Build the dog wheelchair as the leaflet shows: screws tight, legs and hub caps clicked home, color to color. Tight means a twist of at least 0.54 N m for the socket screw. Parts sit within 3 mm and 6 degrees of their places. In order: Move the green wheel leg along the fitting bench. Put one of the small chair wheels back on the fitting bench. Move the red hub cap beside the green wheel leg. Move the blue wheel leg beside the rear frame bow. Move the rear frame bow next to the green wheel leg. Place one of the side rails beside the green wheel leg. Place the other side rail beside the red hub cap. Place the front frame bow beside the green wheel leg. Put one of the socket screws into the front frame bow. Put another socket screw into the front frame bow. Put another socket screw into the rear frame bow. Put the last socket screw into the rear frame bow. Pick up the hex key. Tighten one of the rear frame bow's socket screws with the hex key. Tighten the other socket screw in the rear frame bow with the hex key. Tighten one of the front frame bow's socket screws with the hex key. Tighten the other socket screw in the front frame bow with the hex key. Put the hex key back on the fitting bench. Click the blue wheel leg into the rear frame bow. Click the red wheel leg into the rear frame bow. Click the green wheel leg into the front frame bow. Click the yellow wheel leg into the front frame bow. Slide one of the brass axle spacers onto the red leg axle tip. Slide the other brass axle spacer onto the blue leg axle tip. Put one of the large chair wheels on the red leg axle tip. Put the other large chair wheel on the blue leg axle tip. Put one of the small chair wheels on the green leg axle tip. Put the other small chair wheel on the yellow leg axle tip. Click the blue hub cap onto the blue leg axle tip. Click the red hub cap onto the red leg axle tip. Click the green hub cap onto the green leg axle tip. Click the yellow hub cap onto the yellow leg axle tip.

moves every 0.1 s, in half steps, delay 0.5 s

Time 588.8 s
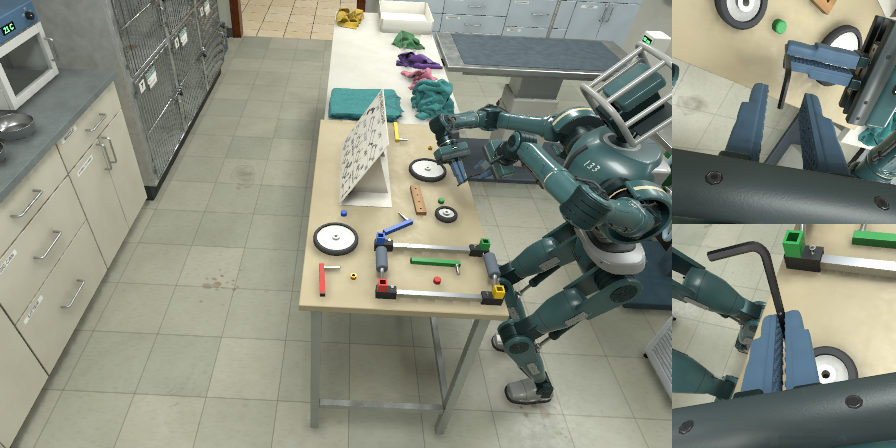C541 R617725568534557425408502460005e655710654 L622708558476582552466443575025e649659455

L490532521
L490530518
R500500500 L491526517
L494524517
L496516510
hold
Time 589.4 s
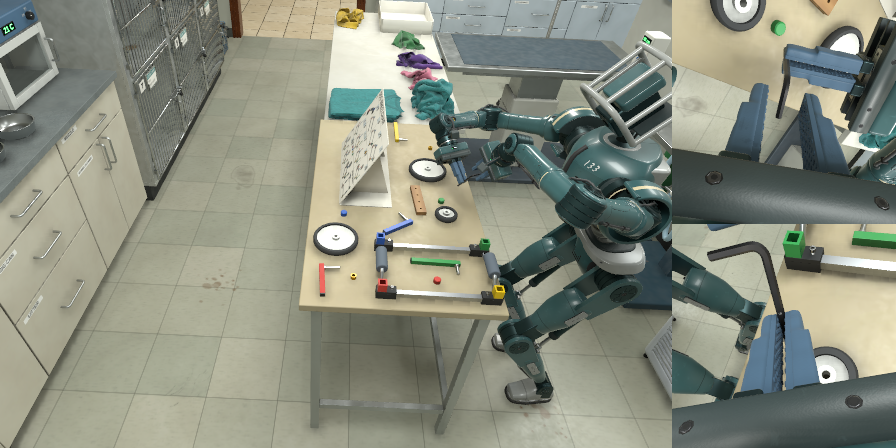C541 R617726568534557425408502460005e655710655 L621713561477582552466443575025e646660459

L500500500
L500500500501500499475
hold
L500500500500500500500
hold
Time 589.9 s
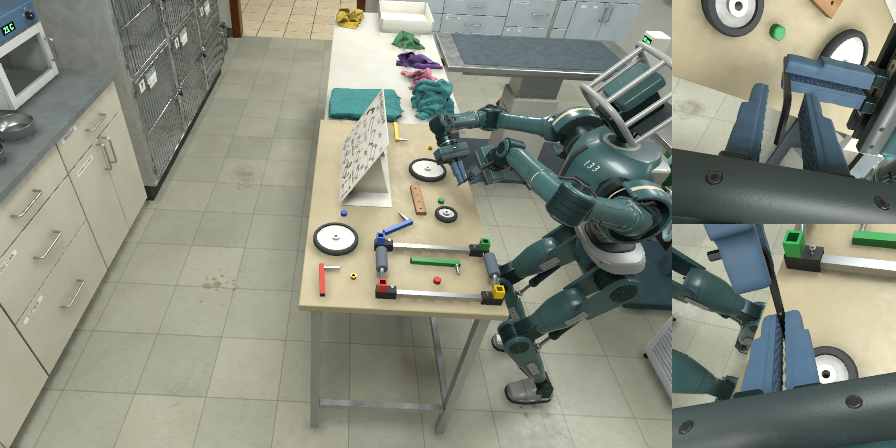C541 R617726568534557425408502460005e655710655 L619718564476582552466443575025e644662462

hold
hold
hold
hold
hold
hold
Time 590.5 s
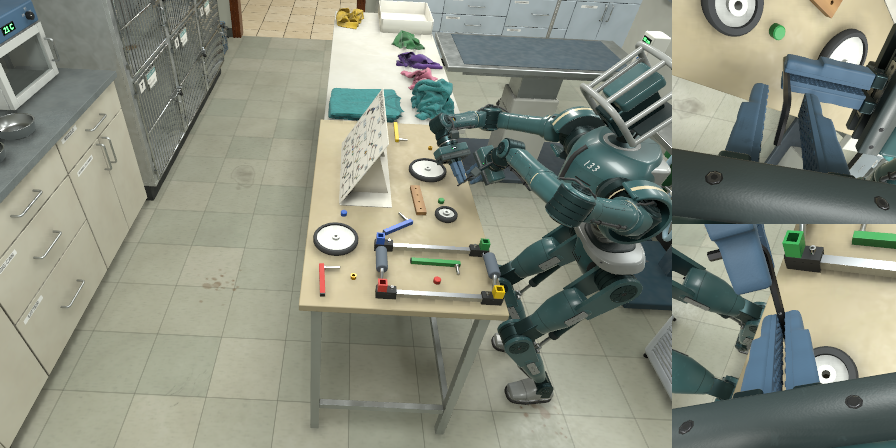C541 R617726568534557425408502460005e655710655 L619718564477582552466443575020e644662462

R500500500500500500510
R500500500500500500509
hold
hold
R499500501500500500510
R499498504
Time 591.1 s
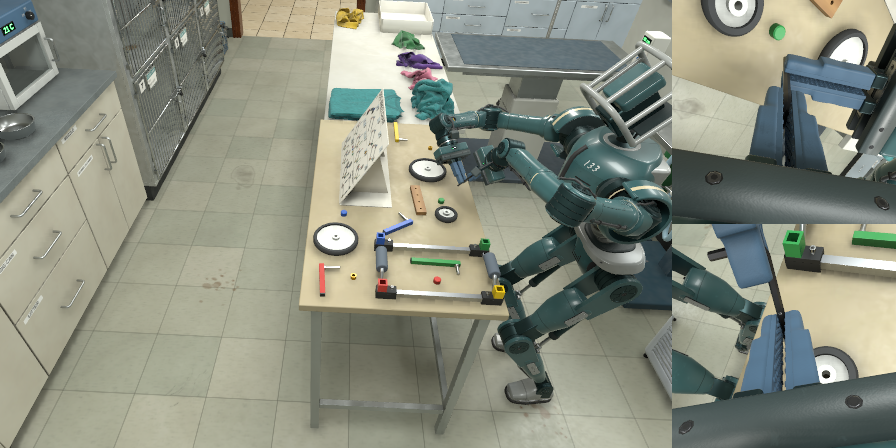C541 R617726568534557425408502460012e655710655 L619718564477582552466443575004e644662462

R494488514
R485474531
R481468541
R482470539
R490480527 L490500490497494497500
R496490513 L472502469492484494500
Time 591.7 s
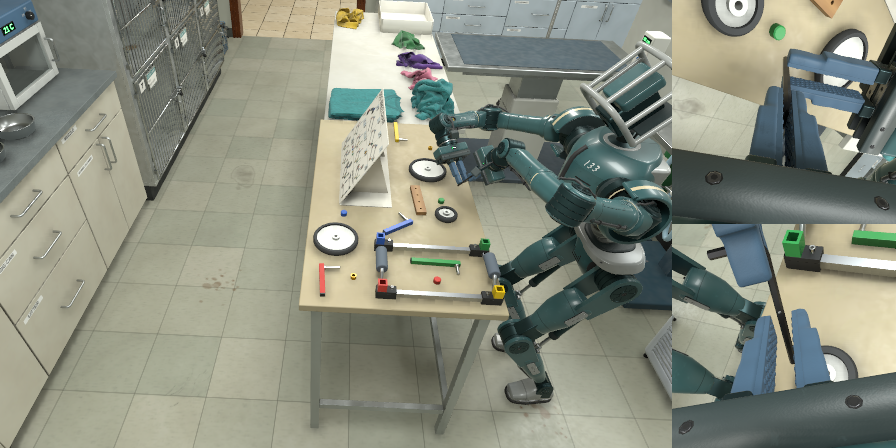C541 R616725570534557425408502460014e655710655 L619718564477582552466443575004e644662462

L450504443485472490500
L428504420479462487500
L414506403475454483500e507486499
L410506396473448478500
L408506394475446474500
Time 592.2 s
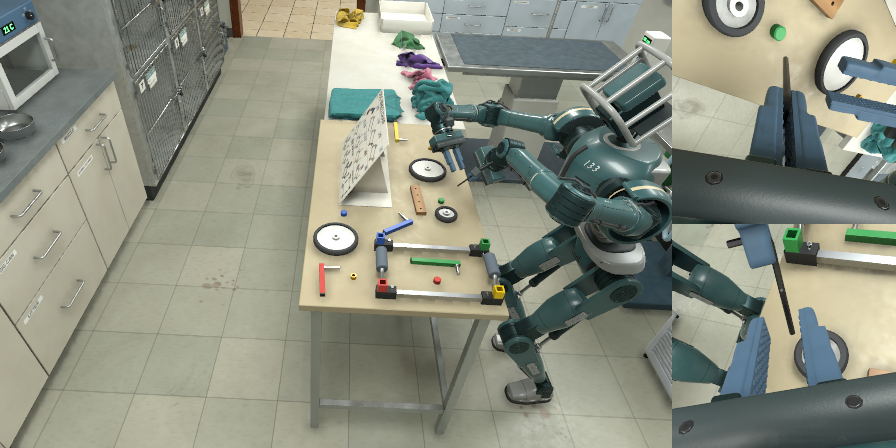C541 R612718578534557425408502460024e655707656 L616718561476584549461446574004e644662461

L408506394476446473500
L412506398481448471500
L418504404483452471500
L432504418488460476500
L450504443490470481500
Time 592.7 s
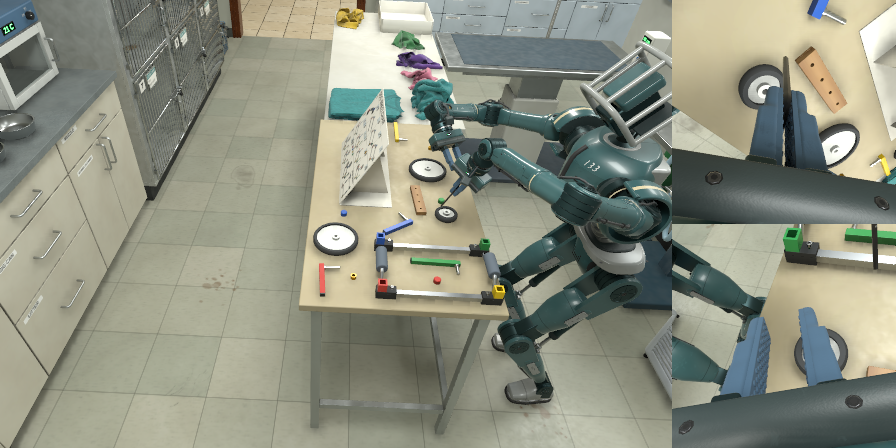C541 R612718578534557425408502460024e655706656 L597719538477595522428468561004e645660461

R500500500 L471502467493482490500
L489500489497492497500
hold
hold
hold
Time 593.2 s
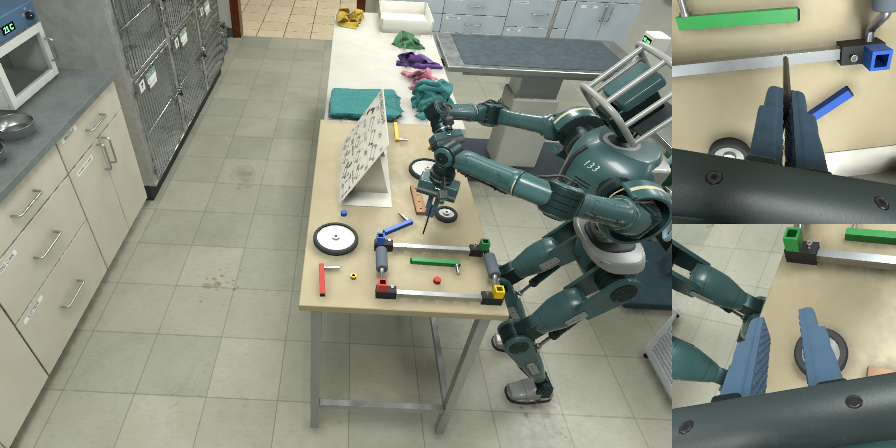C541 R612718578534557425408502460024e655706656 L576720513497600501404497527004e639665471

B501502498
B503507490
L499500499 B506515480
B509522470
B512527463
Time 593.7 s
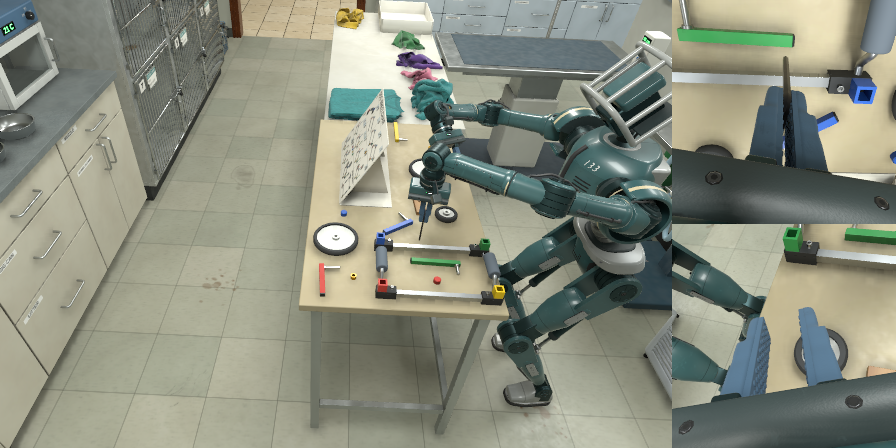C541 R612718578534557425408502460024e655706656 L574721510500600499402500522004e639666473

L500502500 B514531458
B514532456
B513531457
B512528460
B511524466
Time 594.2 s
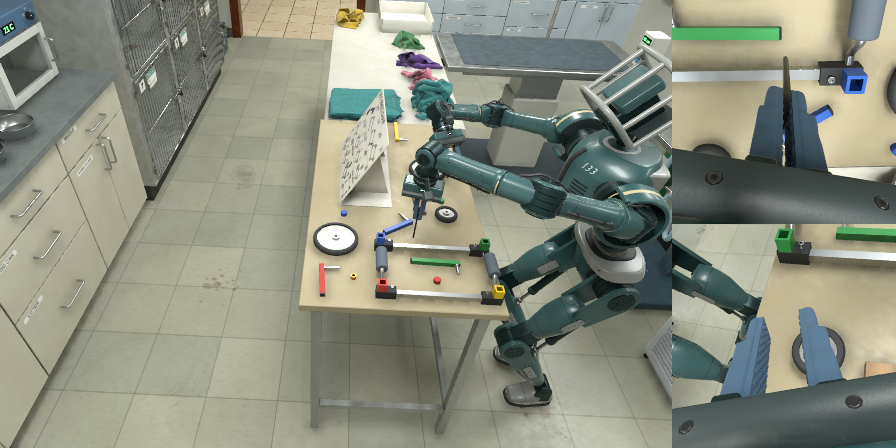C541 R611718578526557422405502469024e661707653 L566720515500600499405500531004e629666471

B508518475
B504510486
hold
hold
hold
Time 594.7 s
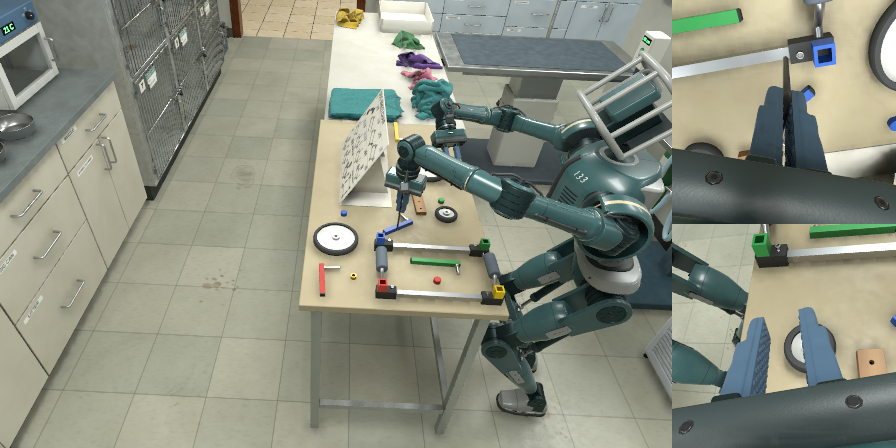C541 R609718579515557419401502484024e670706645 L556721524500600499411500545004e610666471

hold
hold
R506506480503502500503 L499520504
R512512458508502500508 L498542507
R517520431513504502500 L498550507
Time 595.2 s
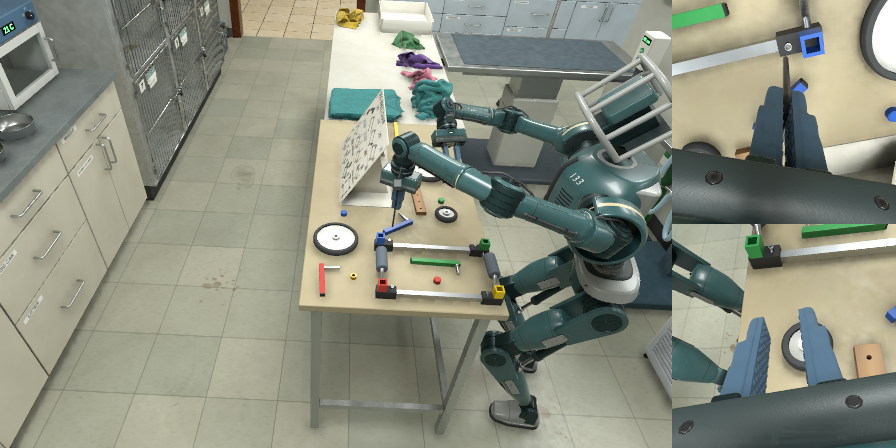C541 R609718580513557419401502485024e671706644 L555721525500600499411500546004e608666472

R522524411517506503506 L497540506500502500500
R528530397520508503500 L499524504
R528530391521508502505
R530532390521508502500
R531532389521508502506
R530530390521508502500
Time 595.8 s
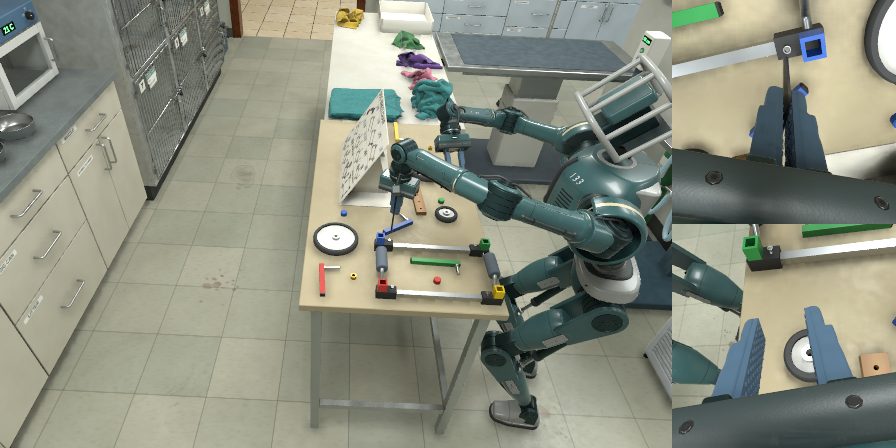C541 R613723566511564424401502488038e670707643 L554730526500600499412501547004e606670472

R530530390521508502506
R530530390521508502500
R531530392521508502505e432470404
R527528401520508500500e442472403
R525524411517506500500e453476406
